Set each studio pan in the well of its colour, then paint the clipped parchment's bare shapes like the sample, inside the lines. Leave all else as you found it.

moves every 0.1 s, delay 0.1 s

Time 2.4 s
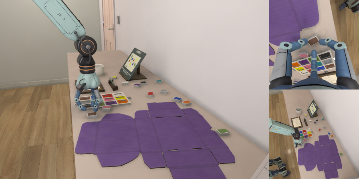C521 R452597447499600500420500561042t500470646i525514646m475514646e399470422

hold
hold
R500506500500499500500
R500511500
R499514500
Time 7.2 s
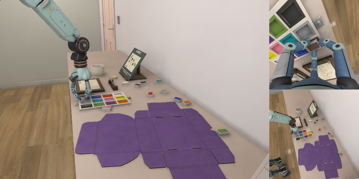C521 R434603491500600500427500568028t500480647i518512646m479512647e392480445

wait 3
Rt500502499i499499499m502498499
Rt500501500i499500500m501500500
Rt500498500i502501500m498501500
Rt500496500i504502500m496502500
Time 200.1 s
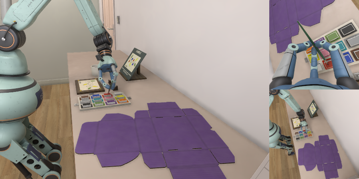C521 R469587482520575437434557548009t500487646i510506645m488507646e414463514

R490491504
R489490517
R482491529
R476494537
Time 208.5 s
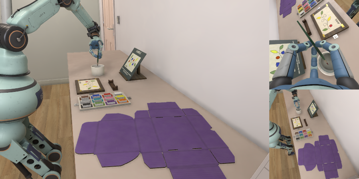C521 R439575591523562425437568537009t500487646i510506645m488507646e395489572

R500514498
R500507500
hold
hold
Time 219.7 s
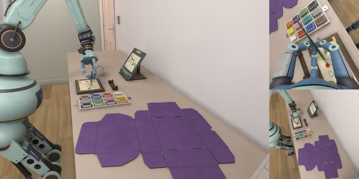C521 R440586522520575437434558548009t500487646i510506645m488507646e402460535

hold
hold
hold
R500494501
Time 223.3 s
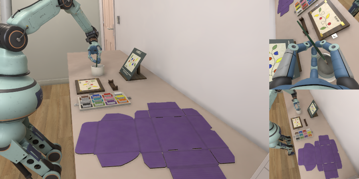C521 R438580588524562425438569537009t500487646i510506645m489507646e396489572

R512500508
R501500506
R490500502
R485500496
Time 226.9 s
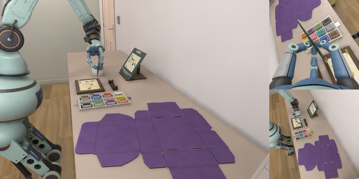C521 R453571503521572434435561546009t500487646i510506645m489507646e398453520

R508512452501500500500
R507517457502500500500
R506520465
R504520476501500500500
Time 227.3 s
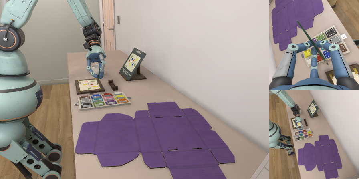C521 R457577484520574436435559548009t500487646i510506645m489507646e404455513

R503518487
R501514495
R501510498
R500506500
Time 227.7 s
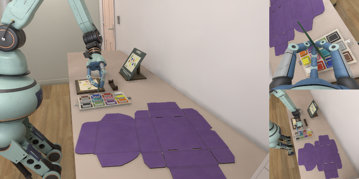C521 R458584478520574436435558548009t500487646i510506645m489507646e409459512

R500504500
R500503500
R500503500
R500503500
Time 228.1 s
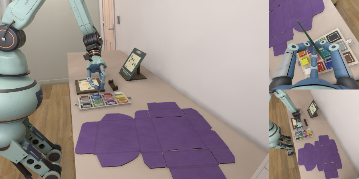C521 R458586478520574436435559548009t500487646i510506645m489507646e410460513

R499502500
R491501497
R485501495
R497500499
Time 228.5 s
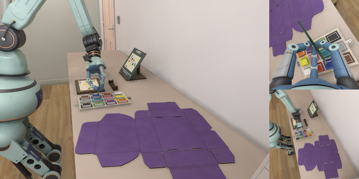C521 R455587477520574436435559548009t500487646i510506645m488507646e410459512

R510500503
R503500501
R490500497
R497500499
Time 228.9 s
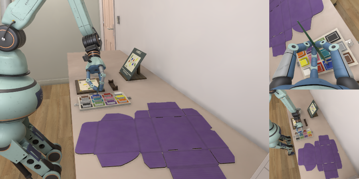C521 R455587478520574436435558548009t500487646i510506645m488507646e410459512

R510500503
R503500501
R489499497
R486495499
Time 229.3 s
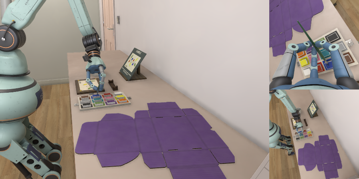C521 R455587478520574436435558548009t500487646i510506645m488507646e410459512

R493491506
R494491519
R492492532
R489493542
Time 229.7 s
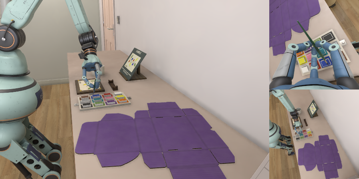C521 R451583483520574436435559548009t500487646i510506645m489507646e405456516

R487496547
R487499548
R487500548
R487501549
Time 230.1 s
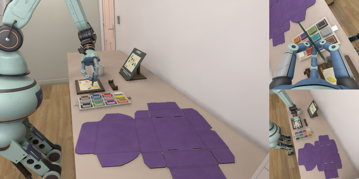C521 R446582503520574436435559548009t500487646i510506645m489507646e401456525

R487502548
R488504545
R489505540
R492507530
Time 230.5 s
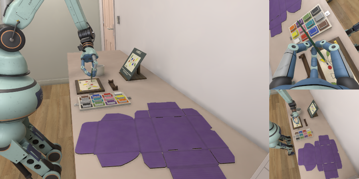C521 R440583523520574436435559547009t500487646i510506645m489507646e399459536

R495509520
R498509510
R500507503
R500504500
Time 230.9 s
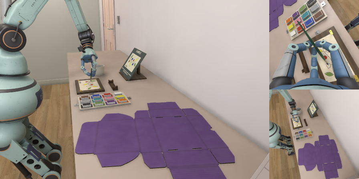C521 R438586530520574436435559548009t500487646i510506645m489507646e401462540

hold
hold
hold
R501503499
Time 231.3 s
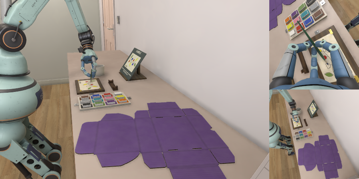C521 R438587530520574436435559548009t500487646i510506645m489507646e401462540

R501505499
R500503499
R500501499
hold
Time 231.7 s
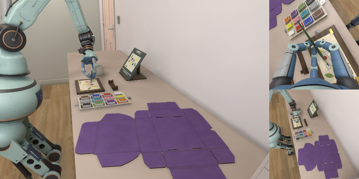C521 R438588530520574436435559548009t500487646i510506645m489507646e401463541

hold
hold
R502500500
R503500499
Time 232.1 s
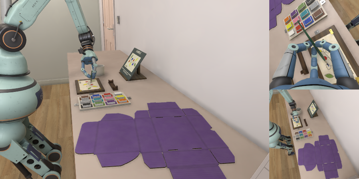C521 R438588530520574436435559548009t500487646i510506645m489507646e402463540

R502500501
R500500504
R498500506
R497500504
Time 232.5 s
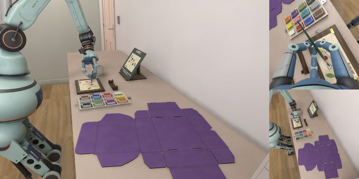C521 R439588531520574436435559548009t500487646i510506645m489507646e402463541

R496500500
R496500497
R500500498
R503500499
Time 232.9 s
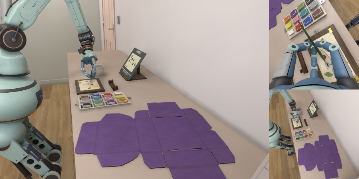C521 R437588531520574436435559548009t500487646i510506645m489507646e401463541

R501500498
R498500497
R498500496
R500500496
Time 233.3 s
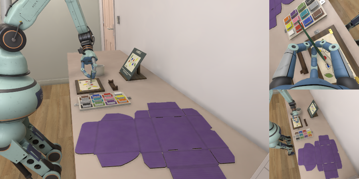C521 R438588530520574436435559548009t500487646i510506645m489507646e401463541

R503500497
R506500499
R507501500
R505501501
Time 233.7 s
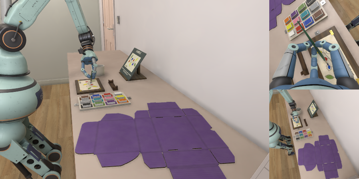C521 R439588529520574436435559548009t500487646i510506645m489507646e402463540

R502500502
R499500504
R498500505
R500500505
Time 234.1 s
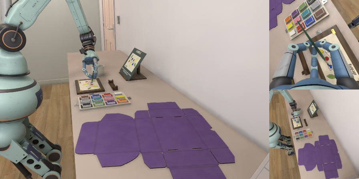C521 R440588530520574436435559548009t500487646i510506645m489507646e402464541

R499500504
R497500504
R497500504
R499500504
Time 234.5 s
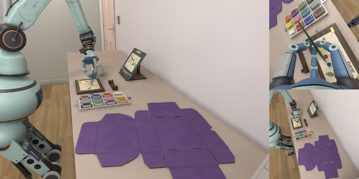C521 R439588532520574436435559548009t500487646i510506645m489507646e402464542

R499500502
R497500499
R495500497
R494500496
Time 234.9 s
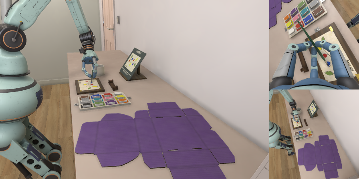C521 R438588532520574436435559548009t500487646i510506645m489507646e401464542

R496500495
R499500494
R501500494
R502499496
